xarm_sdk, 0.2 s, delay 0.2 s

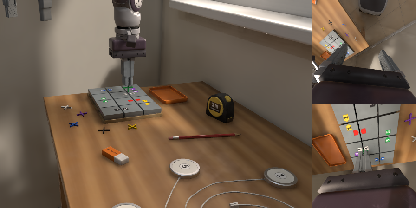R 589 -238 61, 0 0 -100, -71 70 0, 2. L 409 -66 254, 0 0 -100, 0 100 0, 94. Camera -225 -669 360, 86 36 -37, 39 -92 3
right.set_servo_cartesian([589.5, -237.9, 61.3, 179.9, -0.1, -134.8])
right.set_gripper_position(16)
left.set_servo_cartesian([409.1, -66.0, 254.1, 179.9, -0.1, 180.0])
left.set_gripper_position(850)

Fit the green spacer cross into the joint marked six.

right.set_servo_cartesian([588.8, -239.2, 58.3, 179.9, -0.1, -134.8])
right.set_gripper_position(0)
left.set_servo_cartesian([408.9, -66.1, 254.2, 179.9, -0.1, 180.0])
